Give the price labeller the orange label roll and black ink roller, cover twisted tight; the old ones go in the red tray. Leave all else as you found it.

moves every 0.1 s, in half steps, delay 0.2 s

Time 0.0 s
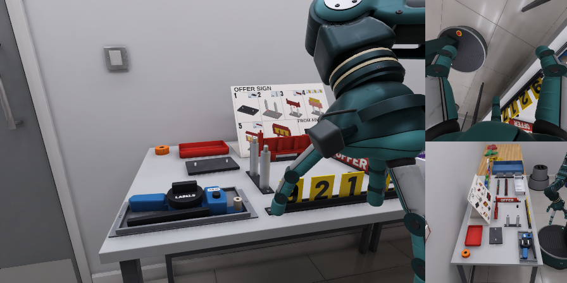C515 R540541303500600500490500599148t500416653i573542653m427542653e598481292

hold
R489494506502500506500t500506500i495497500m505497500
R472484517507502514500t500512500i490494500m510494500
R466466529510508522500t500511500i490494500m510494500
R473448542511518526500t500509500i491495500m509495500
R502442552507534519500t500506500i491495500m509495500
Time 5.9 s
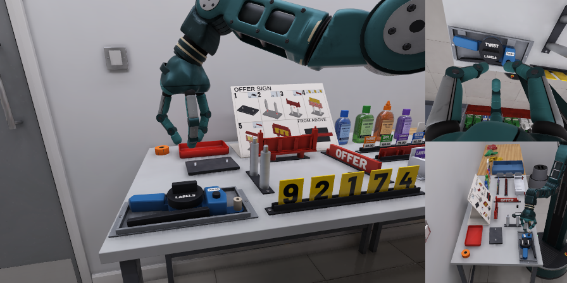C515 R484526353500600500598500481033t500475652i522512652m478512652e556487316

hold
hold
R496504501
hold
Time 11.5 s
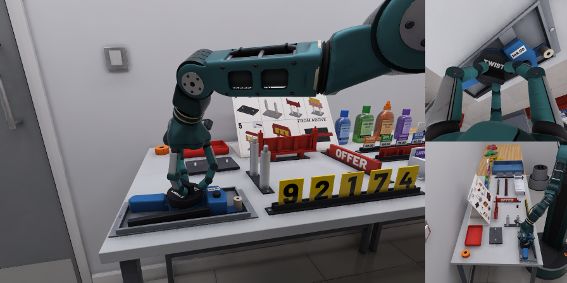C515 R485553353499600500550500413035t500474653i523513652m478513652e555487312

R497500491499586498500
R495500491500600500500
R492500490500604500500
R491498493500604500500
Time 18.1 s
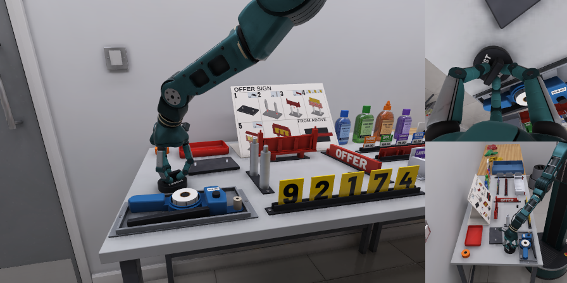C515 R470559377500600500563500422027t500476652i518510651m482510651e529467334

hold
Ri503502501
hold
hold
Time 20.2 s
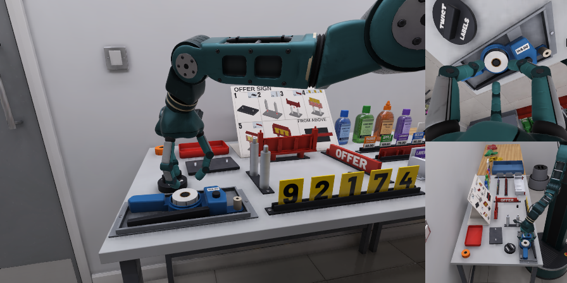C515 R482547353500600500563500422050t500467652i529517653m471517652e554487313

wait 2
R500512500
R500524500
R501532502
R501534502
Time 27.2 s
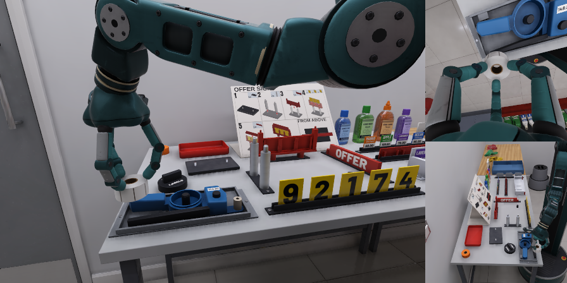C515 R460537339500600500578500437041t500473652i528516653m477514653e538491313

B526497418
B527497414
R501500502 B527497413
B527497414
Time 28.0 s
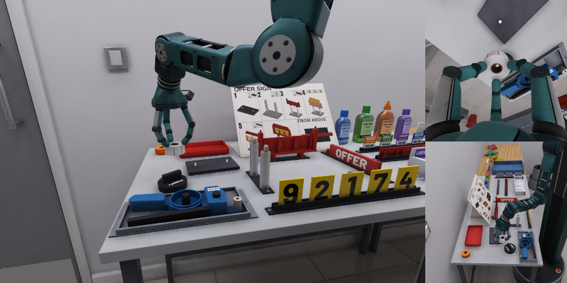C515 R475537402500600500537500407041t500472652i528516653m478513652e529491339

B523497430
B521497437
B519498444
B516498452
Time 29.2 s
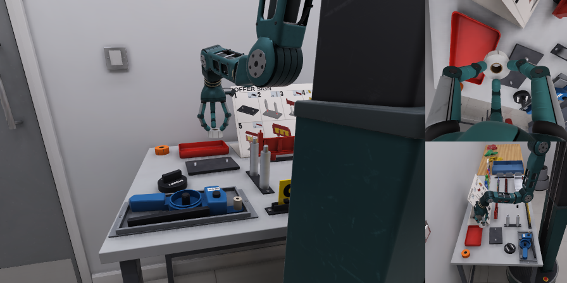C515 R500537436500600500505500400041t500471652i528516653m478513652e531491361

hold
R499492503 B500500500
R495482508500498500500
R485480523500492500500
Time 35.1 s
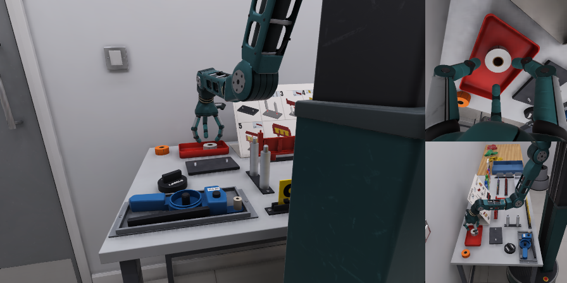C515 R490550452500600500518500402066t500459653i536521653m464521653e523498377

R388490503500484500500
R386496503500482500500
R386498503501482502500
R392498501501484502500
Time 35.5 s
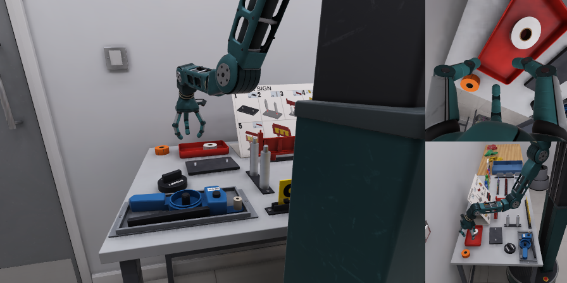C515 R468548453501600500529500404067t500459653i536521653m464521653e512492383

R407498502501486502500
R426500501500490500500
R451500501500494500500
R472500500501496502500
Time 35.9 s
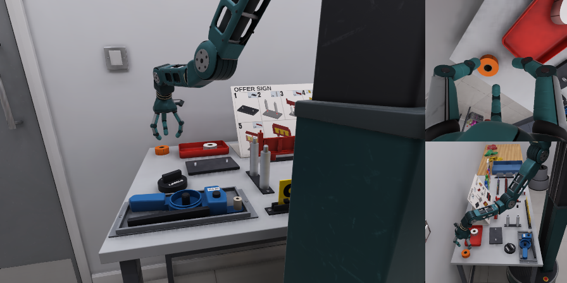C515 R446548453501600500539500408067t500459653i536521653m464521653e499483389

R490500502
hold
R500500500
hold
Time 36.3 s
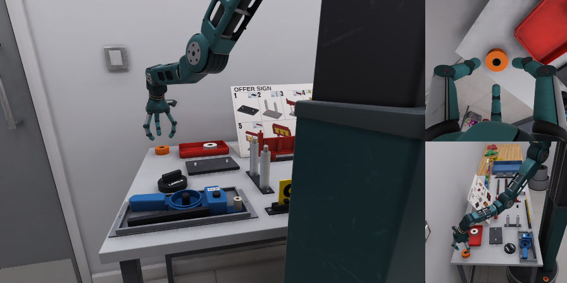C515 R444548453500600500540500409067t500459653i536521653m464521653e497481390

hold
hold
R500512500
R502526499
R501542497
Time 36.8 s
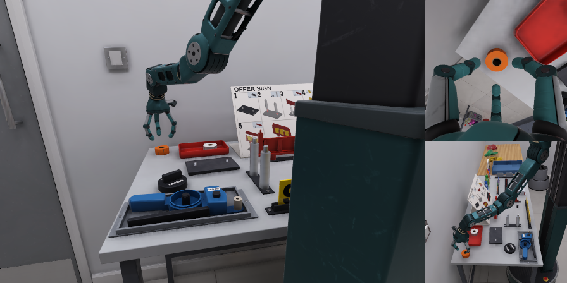C515 R444549453500600500540500408067t500459653i536521653m464521653e497481390

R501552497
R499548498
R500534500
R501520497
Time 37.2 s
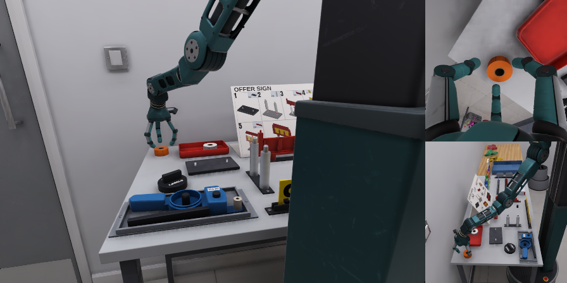C515 R443558453499600500540501409066t500459653i536521653m465520652e495478392

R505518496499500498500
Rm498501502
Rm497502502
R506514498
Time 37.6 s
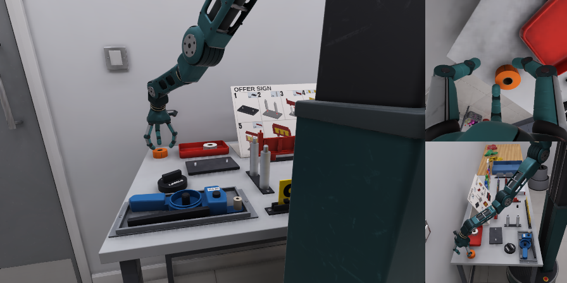C515 R443558453498600499541500409065t500459653i536521653m466520651e494476394

R506504498m496502503
R506490498
R504470499
R501450502
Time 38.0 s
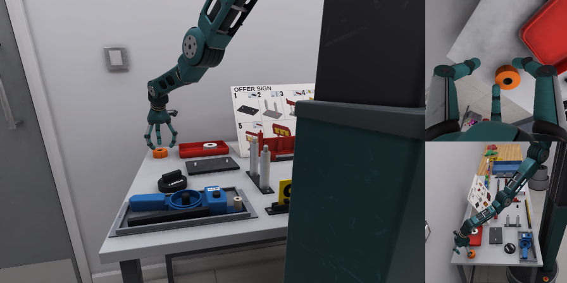C515 R444557453499600499540500409068t500459653i536521653m463522653e495478393

R501450502m501499499
R502462499
R503480490
R499494481
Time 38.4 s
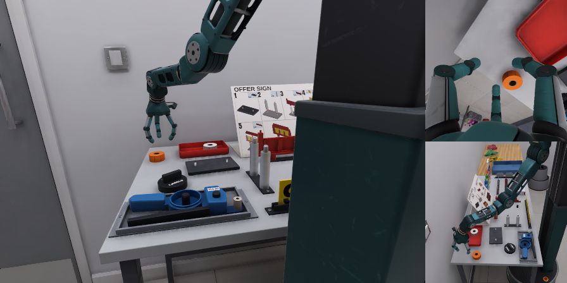C515 R444548453500600500540500409067t500459653i536521653m463521653e497481390

R500502466
R502504454
R503506461
R501506474
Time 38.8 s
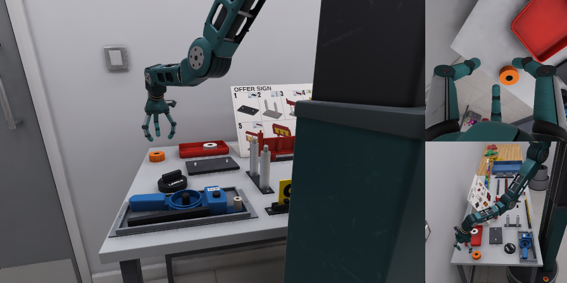C515 R444548447500600500540500409067t500459653i536521653m464521653e499486385

R500506489
hold
hold
hold
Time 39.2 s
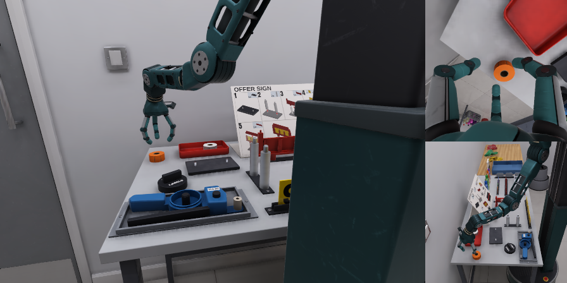C515 R444549443500600500540500409067t500459653i536521653m464521653e500487383

hold
R500496487
R499494475
R499496458
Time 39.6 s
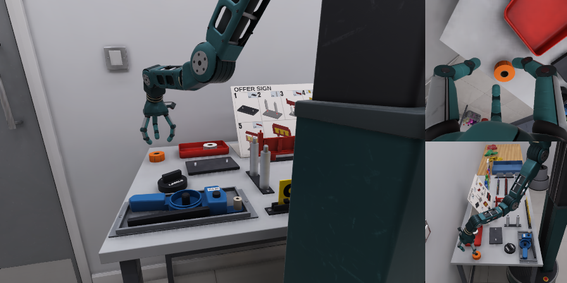C515 R444549443500600500540500409067t500459653i536521653m464521653e500488382

R496498448
R498502460
R499506481
R501506496
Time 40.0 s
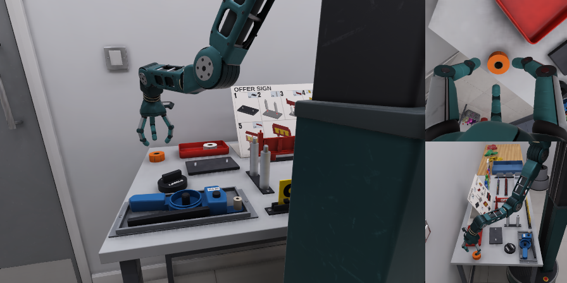C515 R444548434500600500540500409067t500459653i536521653m464521653e503491376

hold
hold
hold
hold
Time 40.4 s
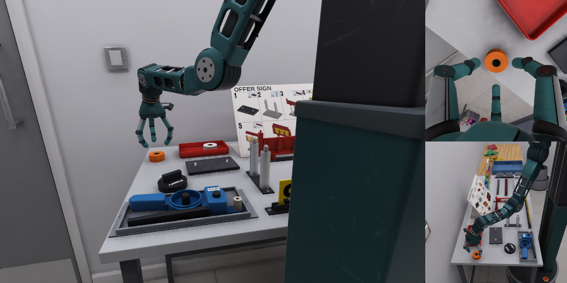C515 R444549433500600500540500409067t500459653i536521653m464521653e503492376

R499510498
R500524500
R500540500
R500546500
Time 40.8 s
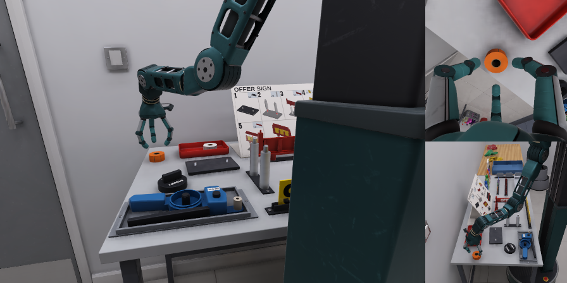C515 R444551433500600500540500409067t500459653i536521653m464521653e503492376

R499540498
R499530498
R500516500
hold
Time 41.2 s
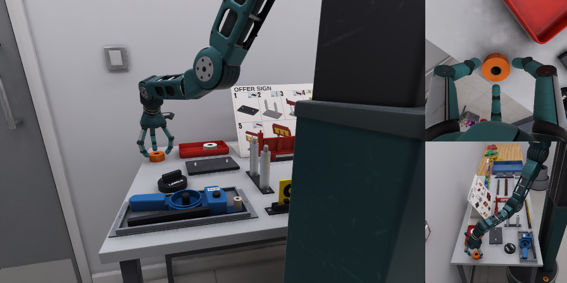C515 R444560433500600500540500409067t500459653i536521653m464521653e502491377

hold
hold
Rt500504500i497499500m503498500
Rt500506500i493496500m508496500
Rt500506500i491495500m509495500
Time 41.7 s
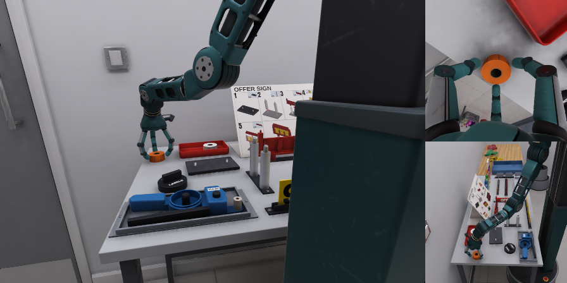C515 R444560433500600500540500409066t500459653i536521653m464521653e502491377

Rt500506500i495497500m505497500
Rt500502499i499499499m502499499
Rt500506498i494497498m506496498
Rt500509497i489494496m511493496
Rt500511497i486492496m514492495
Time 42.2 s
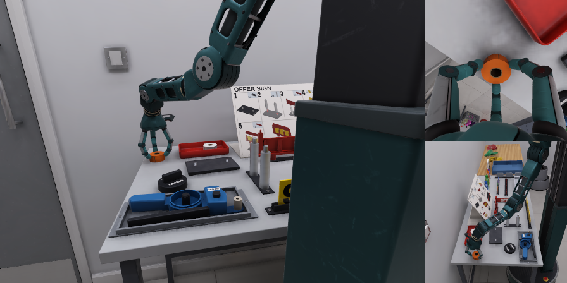C515 R444560433500600500540500409054t500465653i530518652m470518653e502491377

hold
R500494500
R500486500i488493496
R500476500
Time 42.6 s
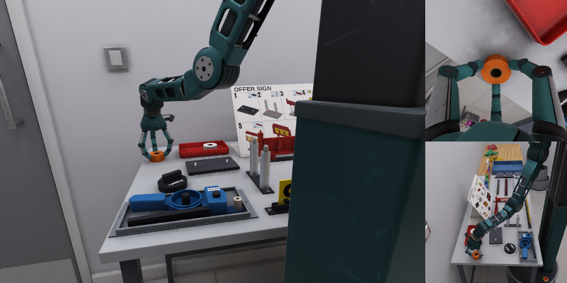C515 R444560433500600500540500409052t500465652i530517652m470517652e502491377

R500470500
R500470500
R500476500
R500486500
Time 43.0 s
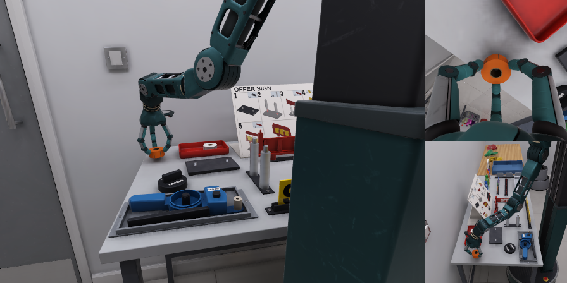C515 R444555433500600500540500409052t500465652i530517652m470517652e503492376

hold
hold
hold
R500502500
Re498488501
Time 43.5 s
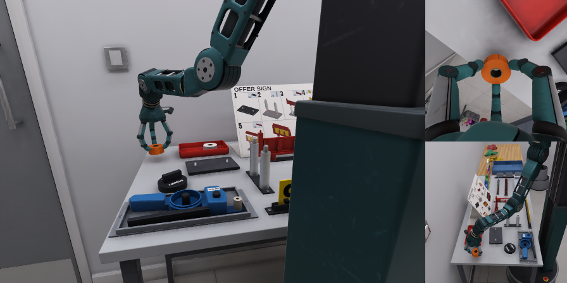C515 R444553433500600500540500409052t500465652i530517652m470517652e503492376

Re498476501
Re497468503
R500500500e497468503
Re497470503
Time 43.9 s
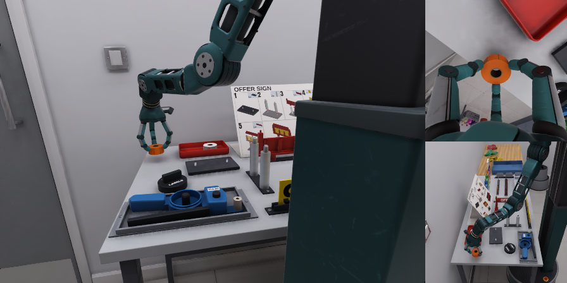C515 R444553433500600500540500409052t500465652i530517652m470517652e503488376

R500498500e496476501
hold
hold
hold
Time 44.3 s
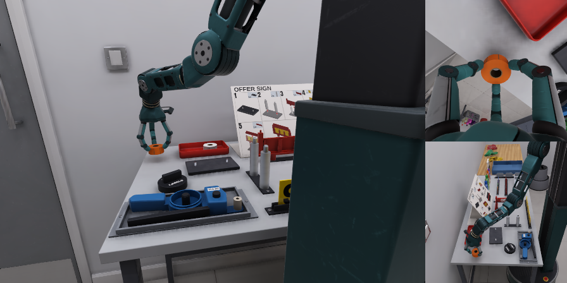C515 R444553433500600500540500409052t500465652i530517652m470517652e502483377

hold
R502488495
R508476486500502500500
R518468462500506500500
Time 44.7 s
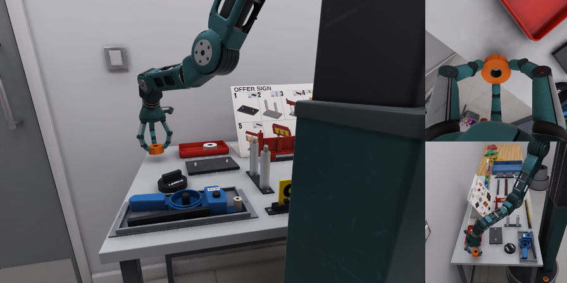C515 R444551432500600500540500409052t500465652i530517652m470517652e502483376

R531466433500510500500
R545472409500512500500
R553480393500514500500
R556488386499516498500
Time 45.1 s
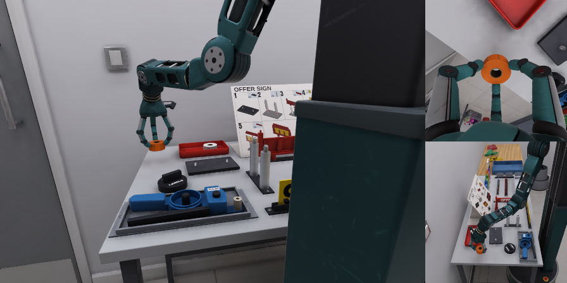C515 R450546420499600500535501406052t500465652i530517652m470517652e511490367

R556494384497518499500
R554498386497518499500
R554502386499516498500
R556502384499516498500
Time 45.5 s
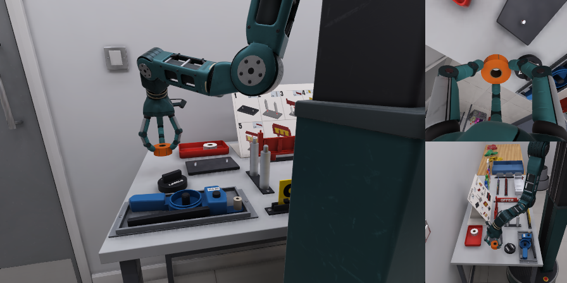C515 R461544397499600500523501403052t500465652i530517652m470517652e526495354

R556502384497516499500
R556504386497516499500
R555506388497516499500
R548508397497516499500
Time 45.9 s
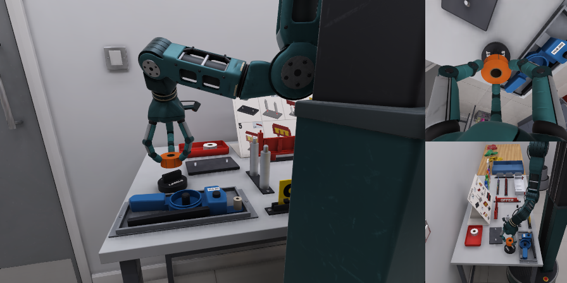C515 R475544370500600501511501401052t500465652i530517652m470517652e540496348

R541510413499514498500
R529512438499510498500
R519512463
R506508483497502499500
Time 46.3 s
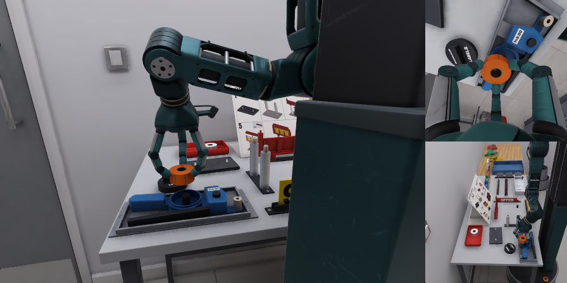C515 R482546354500600501502501400052t500465652i530517652m470517652e547496350

hold
hold
R500502500
hold
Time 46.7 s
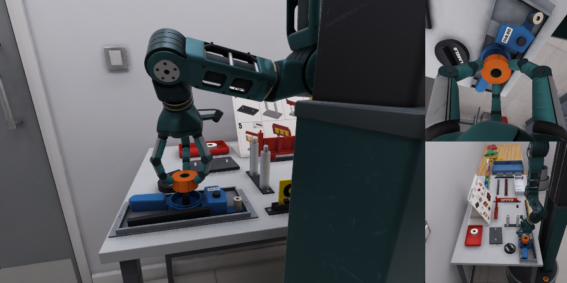C515 R483547353500600500501500400052t500465652i530517652m470517652e547496351

hold
hold
R498510501
R498520501
R498526501
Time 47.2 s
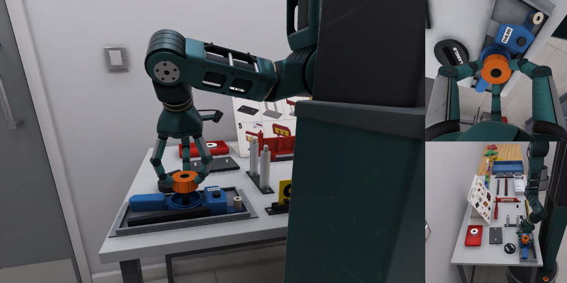C515 R483547353500600500502500400052t500465652i530517652m470517652e547496351

R498526501
R501528502
R501528502
R500528500
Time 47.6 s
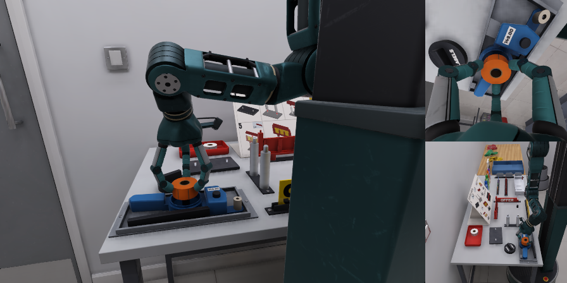C515 R482553353500600500502500400052t500465652i530517652m470517652e547496351

R499524498t500508498i490495497m510495497
R500514500t500503499i497498499m503498499
R500504500t500499500i501500500m499500500
Rt500499500i501501500m499501500
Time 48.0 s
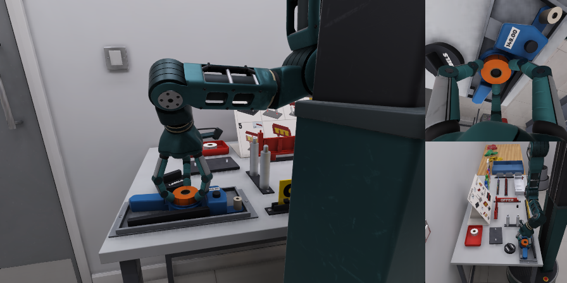C515 R482558353500600500502500400052t500465653i530517652m470517652e547496350

Rt500498500i502501500m498501500
Rt500498500i503501500m498501500
Rt500496500i505503501m496503501
Rm495503501
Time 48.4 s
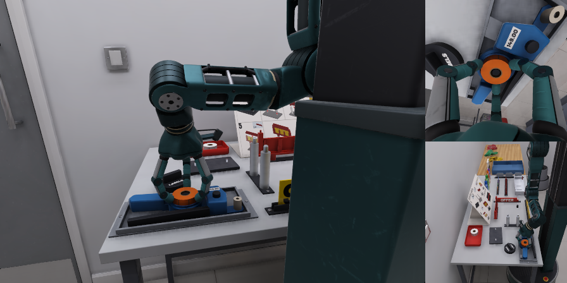C515 R482558353500600500502500400056t500463653i531518652m469518652e547496350

Ri506503501m494504501
R500502500500500500500i501501500m493504501
Rm497502501
R500500500m499501500
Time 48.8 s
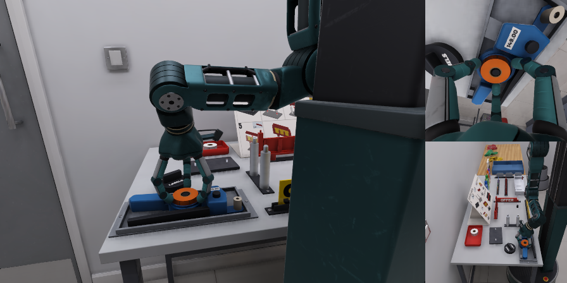C515 R482558353500600500502500400065t500459653i536521653m465520652e547496351

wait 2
R500488500
R500474500t500503500i497499500m502499500
R506462500500496500500t500509500i493496500m507496500
R518458498500492500500t500513500i489494500m510494500
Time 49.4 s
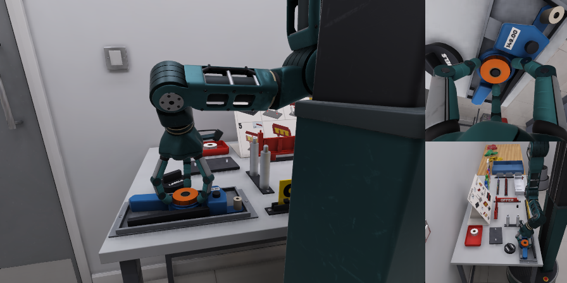C515 R482556353500600500502500400064t500460653i535520653m465520652e547496351

R540466494500482500500t500513500i489494500m510494500
R564478489500470500500t500506500i495497500m509495500
R586490486500460500500t500504500i495497500m504497500
R596498482500454500500t500502499i498499499m501499499
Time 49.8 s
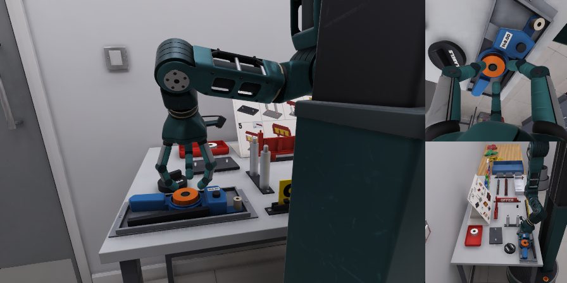C515 R488549352500600500511500401039t500474653i524514653m474515652e556494354

R588500485500458500500t500506498i494496498m504497498
R570500487500466500500t500501500i499499500m502499500
R546500492499478498500t500499501
R526502495497486499500
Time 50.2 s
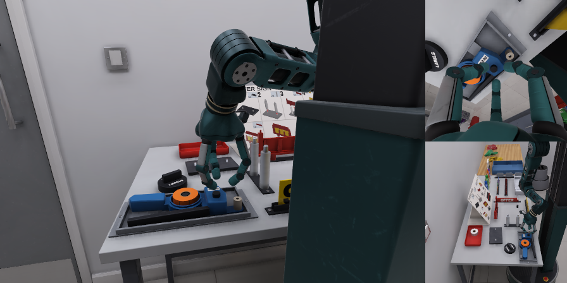C515 R508548348499600501543501409029t500478652i520511652m480512651e569487371

R511502496
R506500498
R502500499500500500500
hold
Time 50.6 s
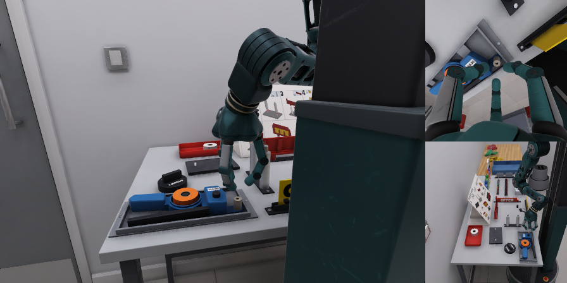C515 R512548348500600500548500412031t500476653i521512652m479512652e569485377

hold
hold
hold
R499512498
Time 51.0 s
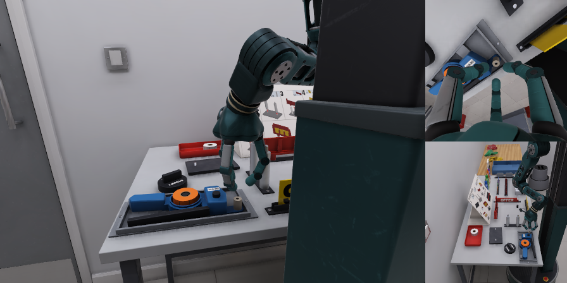C515 R512549348500600500548500412031t500476653i521512652m479512652e569485377

R500526500
R500538500
R500544500
R500540500
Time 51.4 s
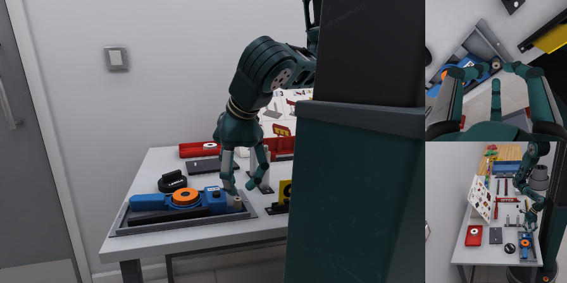C515 R512553348500600500548500412031t500476653i521512652m479512652e569486376

R500532500
hold
R500506500
hold
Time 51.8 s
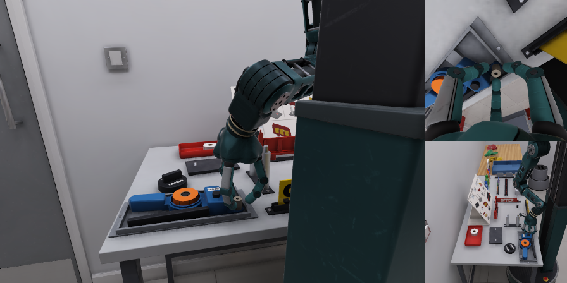C515 R512560348500600500548500412031t500476653i521512652m479512652e568486375

Rt500506500i495497500m504498500
Ri491495500m509495500
Rt500506500i496497500
Rt500506500i495497500m504497500
Rt500502499i497498499m502499499
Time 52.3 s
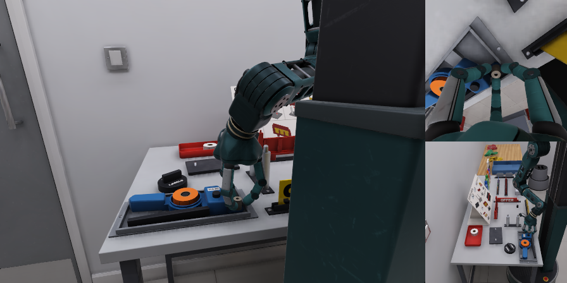C515 R512560348500600500548500412017t500483653i515508653m486508653e568486376

Rt500505497i493496496m506497496
Rt500508496i489494494m510494494
hold
R500496500
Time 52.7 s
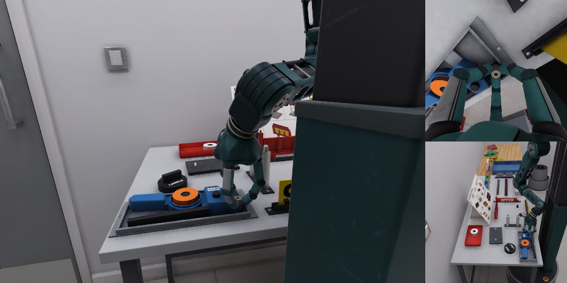C515 R512560348500600500548500412013t500484652i513507652m488507651e568486376

R500488500
R500472500t500508496
R500454500i490494495m510494495
R500450500
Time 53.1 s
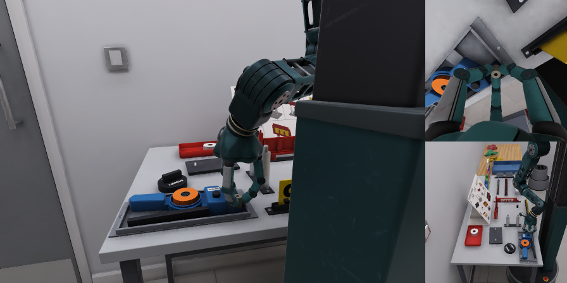C515 R512556348500600500548500412013t500485652i513507652m488507651e568486376

R500458500i489494494
R500472500t500508496
hold
Rm510494494
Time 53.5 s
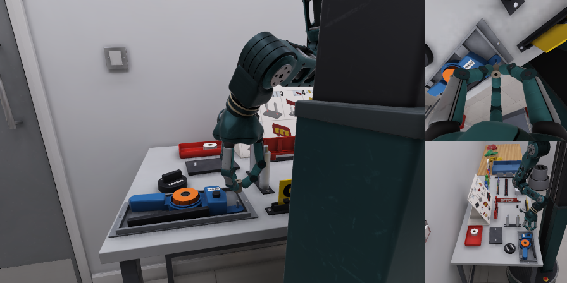C515 R512548348500600500548500412013t500485652i513507652m488507651e569485377

Ri489494494
hold
R497496503
R493488509
